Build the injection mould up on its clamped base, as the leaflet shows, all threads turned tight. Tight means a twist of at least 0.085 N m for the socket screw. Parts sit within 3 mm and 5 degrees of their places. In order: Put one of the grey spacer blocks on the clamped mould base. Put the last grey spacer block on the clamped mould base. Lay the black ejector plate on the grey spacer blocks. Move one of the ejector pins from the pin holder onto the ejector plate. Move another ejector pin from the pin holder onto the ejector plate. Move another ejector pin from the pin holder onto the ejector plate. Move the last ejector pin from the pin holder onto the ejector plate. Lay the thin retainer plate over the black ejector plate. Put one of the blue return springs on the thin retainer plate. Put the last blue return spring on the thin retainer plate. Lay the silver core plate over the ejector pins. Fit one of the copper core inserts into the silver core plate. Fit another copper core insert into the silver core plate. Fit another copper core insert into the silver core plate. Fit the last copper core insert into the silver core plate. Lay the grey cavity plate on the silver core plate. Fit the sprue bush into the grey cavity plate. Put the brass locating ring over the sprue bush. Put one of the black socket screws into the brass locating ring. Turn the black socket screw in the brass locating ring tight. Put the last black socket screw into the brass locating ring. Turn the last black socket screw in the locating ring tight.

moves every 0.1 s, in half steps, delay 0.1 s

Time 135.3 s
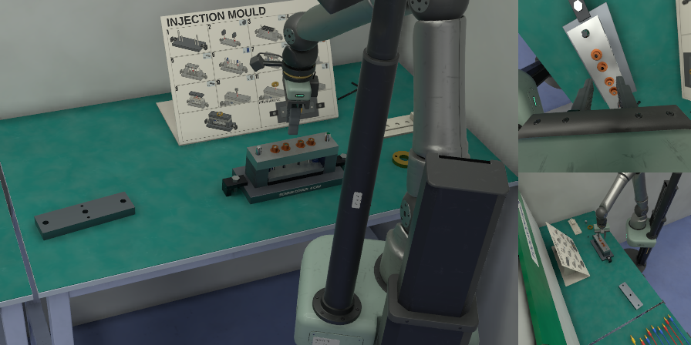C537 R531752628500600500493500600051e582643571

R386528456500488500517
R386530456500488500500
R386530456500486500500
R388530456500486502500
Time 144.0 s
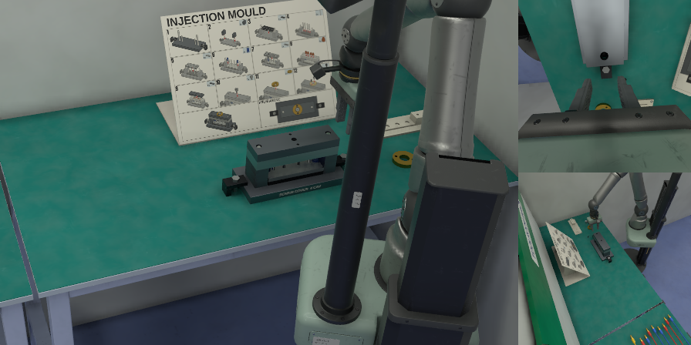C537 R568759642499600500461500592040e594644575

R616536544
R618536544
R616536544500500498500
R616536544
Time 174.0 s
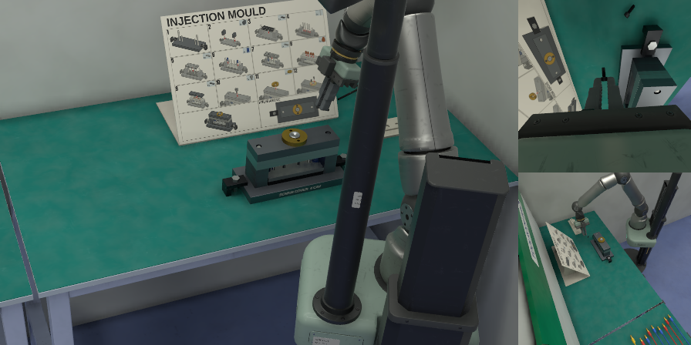C537 R551759661469594484547500412009e575656594

R457476444467460541500
R461476441465460539500
R463474441463460535500
R463474443461460532500
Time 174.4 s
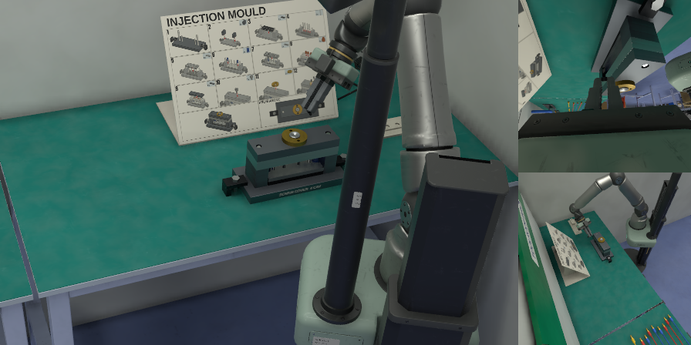C537 R542753649453574452571500430009e580661602

R465474445456460530500
R471484448458464526500
R478500460466470519500
R486506473477480510500
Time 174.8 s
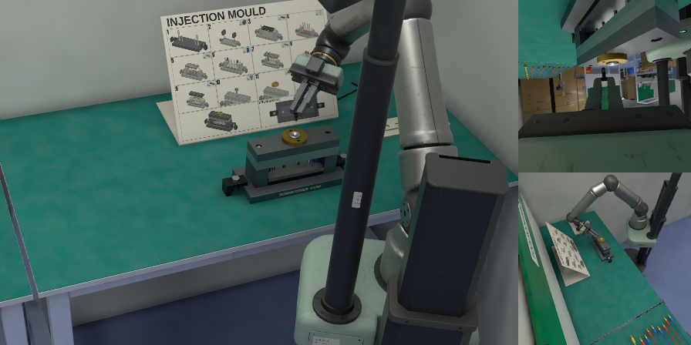C537 R535748637458544420589500454009e578671612

hold
R500500496498498500500
R500500500
hold
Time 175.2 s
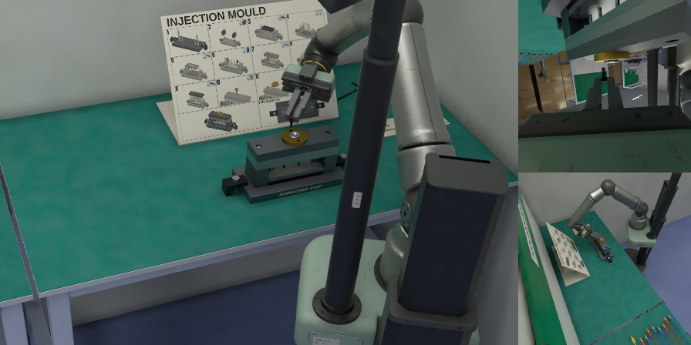C537 R533749633464533413593500462009e576675615

hold
hold
hold
R500506500502500500500
R500512500
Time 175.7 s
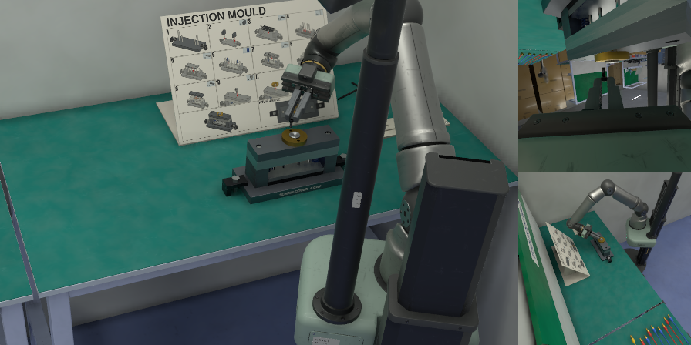C537 R533749633464533413593500462009e576675615

R500512500502500500500
R500512502
R500514500
R500516500
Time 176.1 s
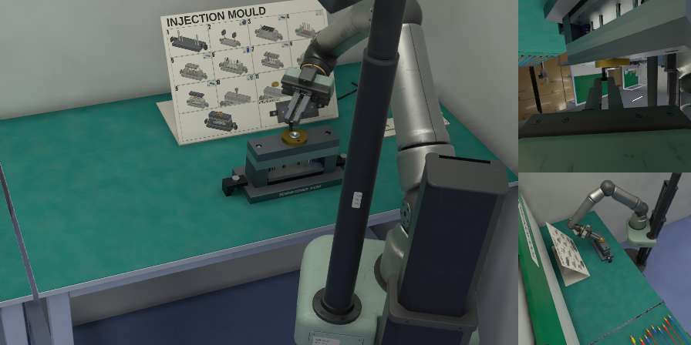C537 R533752633464534413593501462009e576676616

R500514500
R500510500
R500506500
hold
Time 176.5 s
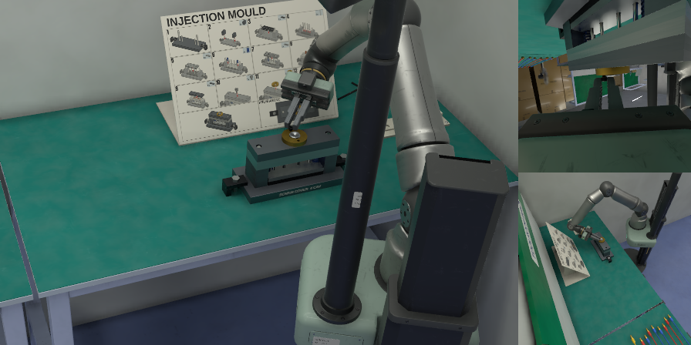C537 R533754633464534413593501462008e576678617

hold
R500504500502500500510
R500504500502500500509
hold
hold
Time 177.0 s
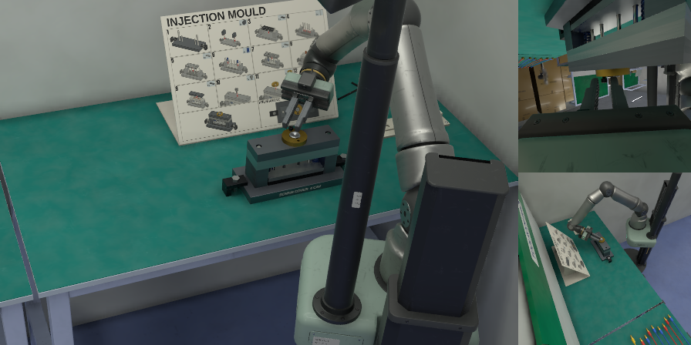C537 R533755633464534413593501462017e576678617

R500498502508500497500
R500496502521500490500
R500496500535500485500
R500500498548500480500
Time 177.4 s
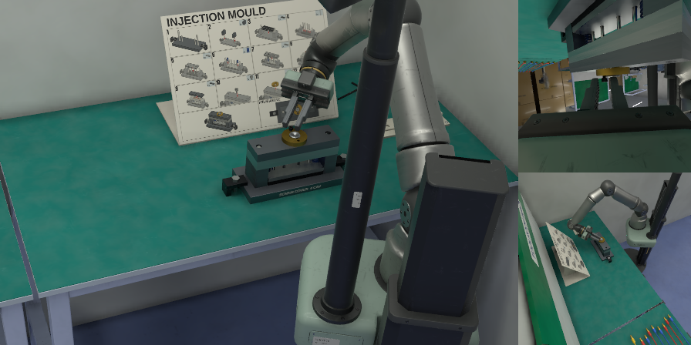C537 R533754634466542416593501462017e575675615

R500504500556500477500
R500504502558500475500
R500504504558500475500
R502502502558500477500
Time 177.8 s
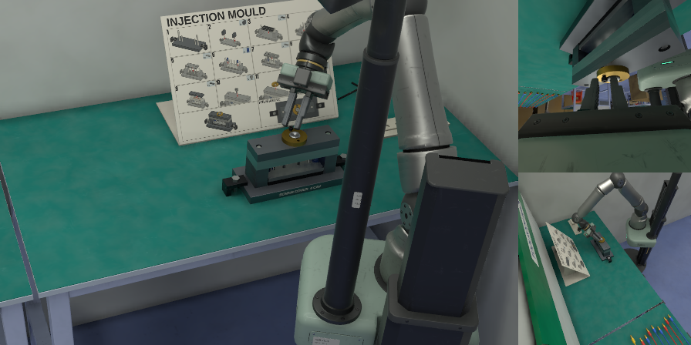C537 R533755634475576440593500462017e573659599

R502502502556500477500
R500502504556500477500
R500502504552500477500
R500500502545500482500
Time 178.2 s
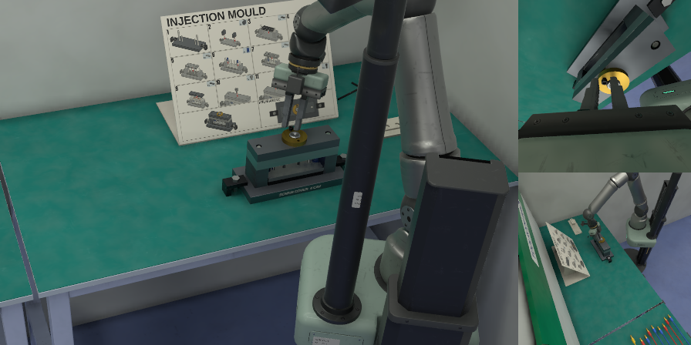C537 R533756634491597478593500462017e571648580

R500504502529500489500
R500508500512500495500
R500508500
hold
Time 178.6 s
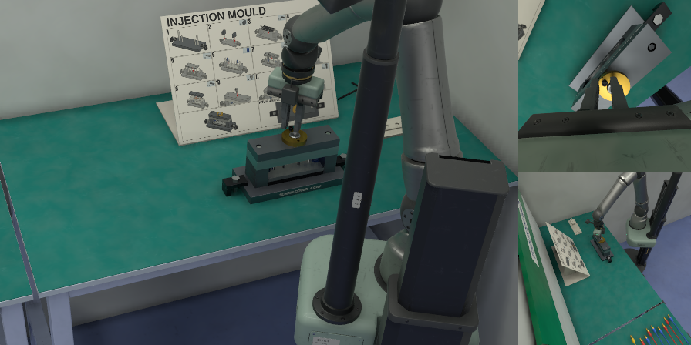C537 R534756634500600500593500462017e571645571

R500504500
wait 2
R500500500500454500497
R500496500500410500497
R500494500500394500500
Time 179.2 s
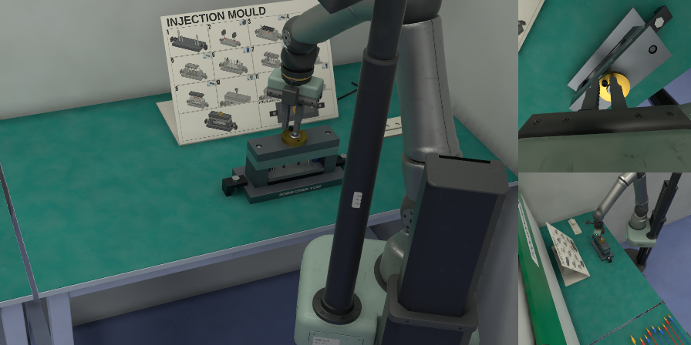C537 R534756634500600500597500475014e571645571

R500496500500392500500
R500498500500392500500
R500500500500392500500
R500500498500394500500
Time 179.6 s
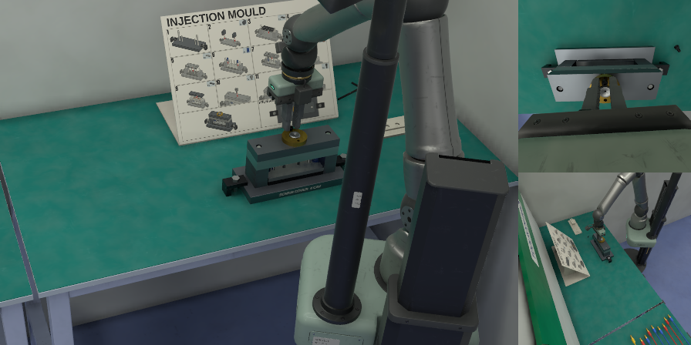C537 R534756634500600500585500553014e575645573

R500500500500394500500e504502504
R500500500500392498500
R498500500500392498500
R500500500500392500500
